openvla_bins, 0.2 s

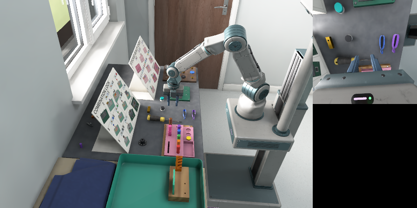R 95 -3 1485, 0 79 61, 100 6 -7, 35. Base. Camera 1005, 0 -79 -61

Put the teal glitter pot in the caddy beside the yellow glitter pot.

115 107 159 129 128 128 82 128 128 128
